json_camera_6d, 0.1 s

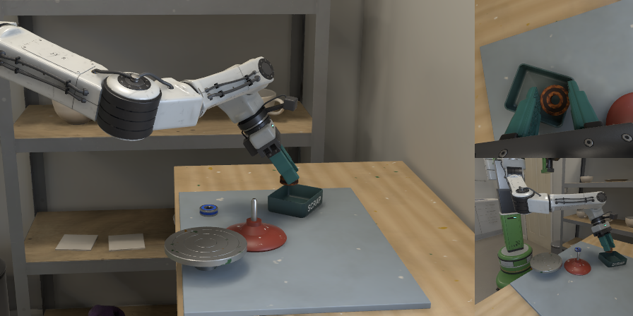R 114 32 1552, 56 79 23, -4 30 -95, 39. Camera 605, 1 -95 -30
{"arm": {"position": [0.114, 0.032, 1.552], "rotation": [0.826, -0.528, -0.200, -0.038, 0.302, -0.953], "gripper": 0.039}}

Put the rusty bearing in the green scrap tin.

{"arm": {"position": [0.129, 0.032, 1.582], "rotation": [0.825, -0.521, -0.220, -0.064, 0.301, -0.951], "gripper": 0.000}}
